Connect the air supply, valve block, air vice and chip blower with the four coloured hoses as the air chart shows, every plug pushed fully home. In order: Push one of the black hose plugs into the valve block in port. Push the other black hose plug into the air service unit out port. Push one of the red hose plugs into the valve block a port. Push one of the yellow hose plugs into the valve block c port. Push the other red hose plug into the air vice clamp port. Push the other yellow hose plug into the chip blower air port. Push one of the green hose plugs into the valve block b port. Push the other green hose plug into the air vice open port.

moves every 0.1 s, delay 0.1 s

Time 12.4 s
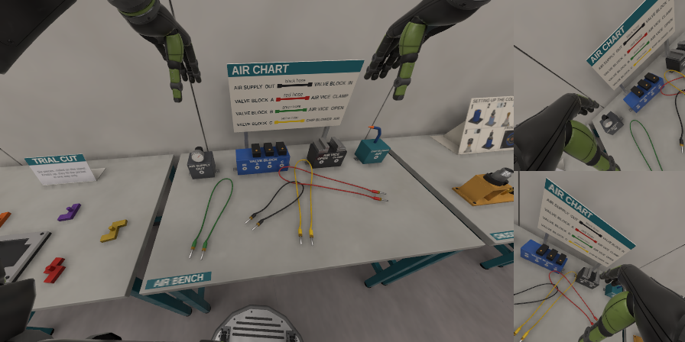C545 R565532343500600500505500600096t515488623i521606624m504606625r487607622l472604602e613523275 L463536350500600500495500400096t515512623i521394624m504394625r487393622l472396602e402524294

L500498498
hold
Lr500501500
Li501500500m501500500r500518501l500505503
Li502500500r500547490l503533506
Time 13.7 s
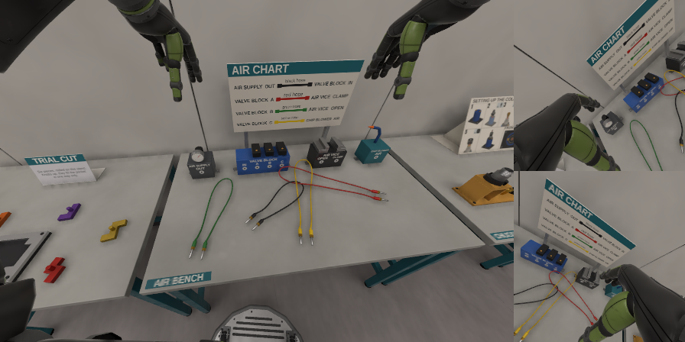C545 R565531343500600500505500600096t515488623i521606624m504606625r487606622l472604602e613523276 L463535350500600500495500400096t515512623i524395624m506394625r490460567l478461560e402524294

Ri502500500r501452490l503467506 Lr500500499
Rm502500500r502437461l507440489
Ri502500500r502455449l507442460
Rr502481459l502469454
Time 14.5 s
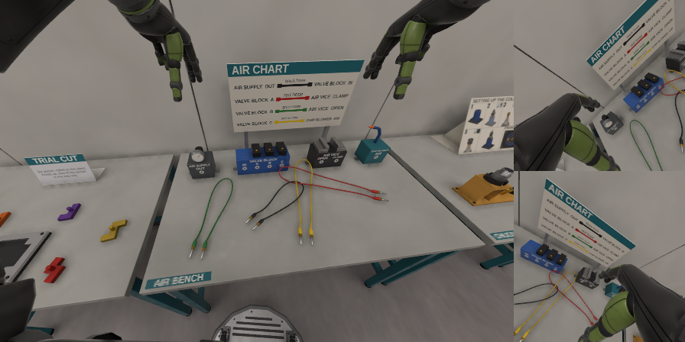C545 R565532343500600500506500600096t515488623i524604625m506605625r490540570l479539562e613523276 L463536350500600500495500400096t515512623i524396625m506395625r490460567l478461560e402524294

R485521493500514500500t500511501i500486501m500488500 L474529488500493500500t500489501i500514501m500512500
R480526492500518500500t500513500i500489500m500488500 L467537485500491500500t500487500i500511500m500512500
R480526492500519500500t500512500i500489500m500488500 L467538485500491500500t500488500i500511500m500512500
R481526492499519500500t500513500i500489500m500488500 L468538485500492500500t500487500i500511500m500512500
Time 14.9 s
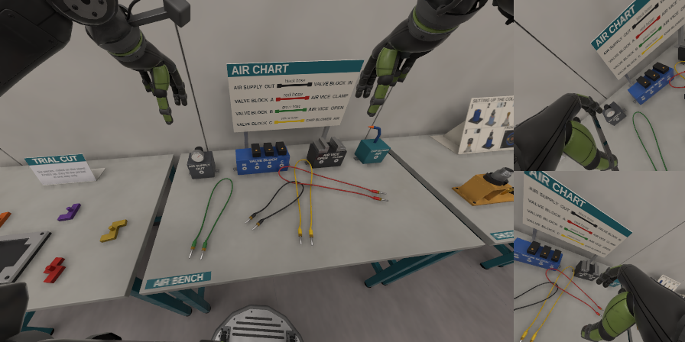C545 R558542341500600500530500595069t515504624i524587626m506590625r490540566l479539560e611523278 L451551345500600501507501400069t515496624i524413626m506410625r490460567l478461560e390534287

R482527492499519500500t500513500i500489500m500488500e486493511 L470538485500492500500t500487500i500511500m500512500
R483528492500519500500t500512500i500488500m500488500e484486507 L472539486500492500500t500488500i500512500m500512500
R483528492500518500500t500510500i500488500m500488500e481482506 L472540486499491500500t500490500i500512500m500512500
R483528492499518500500t500509500i500494500m500490500e477481506 L472539486499491500500t500491500i500506500m500507500
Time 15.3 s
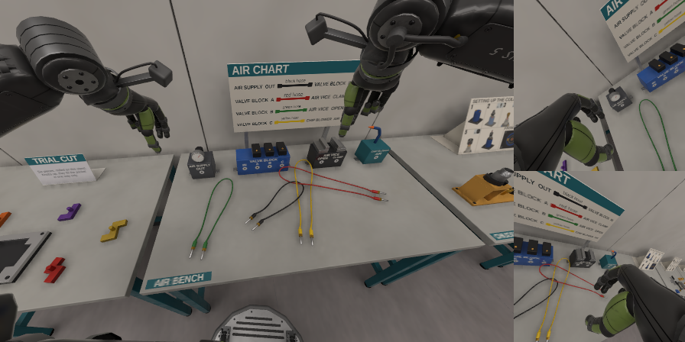C545 R550556338500600500556500583039t515519624i524572626m506574625r490540566l479539560e604518282 L437569339501600500520500402039t515481624i524428626m506426625r490460567l478461560e379544276

R484528492500519500500t500502500i500496500m500495500e475485509 L472539486500492501500t500498500i500504500m500505500
R484527493500519501500t500503500m500497500e473487511 L473541486500492501500t500497500m500503500
R485526493500519501500t500501500i500497500e472489512 L474541487500491500500i500503499m500502499
R486527493500519501500t501513497i499493498m500493498r500501498l500500498e470490511 L475541487500491500500t501485497i499508498m500507498r500499498l501500498
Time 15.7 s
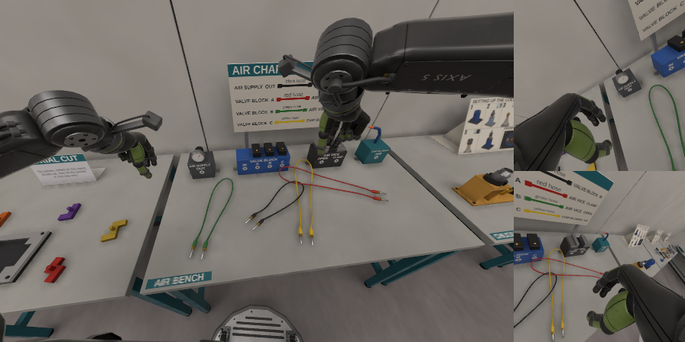C545 R542568335499600500578501563030t515523624i524568626m506569625r490540566l479539560e593512286 L425588334500600500533500405030t515477624i524432626m506431625r490460567l478461560e373552264

R486528493499519500500t500504499i500498499m500498499r500501500l500501500e469494513 L475542487500492500500t500496499i500502499m500502499r500500499l501500500
R486527493500519500500t499500500i500502500m500501500l500500501e471502516 L475541487500492500500t501486496i499506498m500507498r500500497l501499498
R486528493500518501500t499495501r500500501l500500501e474509518 L476539488500492501500t499506501i500495501m500497501r500500501l500500501
R486530493500518501500e475512518 L485525492500495501500
